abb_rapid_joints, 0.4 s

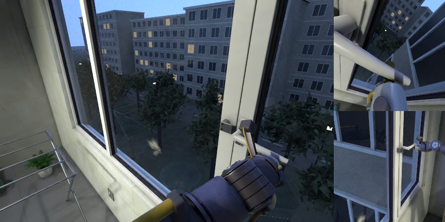R joints -23 98 148 156 30 -26 102, 915 415 1244, 78 57 -25, 55 -44 71, 40. Torso joints 685. Camera 609 103 1524, 12 91 -40, 99 -13 -2
MoveAbsJ [-23.0,97.9,147.7,155.7,30.1,-26.1,101.8], vmax, fine, tool0;
g_MoveTo 40.0;
Set_torso [685.2];

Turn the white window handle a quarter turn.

MoveAbsJ [-22.9,99.8,148.9,156.8,28.8,-28.0,103.4], vmax, fine, tool0;
